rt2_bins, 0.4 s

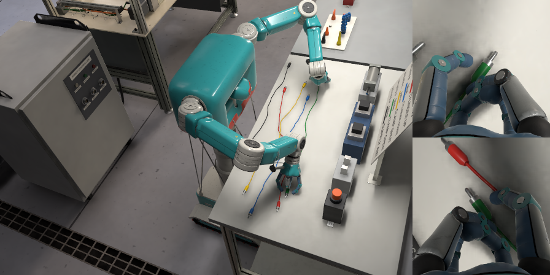R 438 -268 13, 6 -55 -84, -8 83 -55, 0, tips 0 14 100, 23 0 123, 0 -15 78, -23 0 123. L 366 415 13, -6 54 -84, -10 83 55, 0, tips 0 -14 100, 23 0 123, 0 15 78, -23 0 123. Base. Camera 754 -1122 1437, -41 52 -75, 88 45 -16

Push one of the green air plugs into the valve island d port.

0 128 127 132 128 128 128 255 128 128 128 130 128 126 128 128 128 128 128 127 128 128 131 127 127 126 255 128 128 128 128 128 128 128 128 128 128 128 129 128 128 128
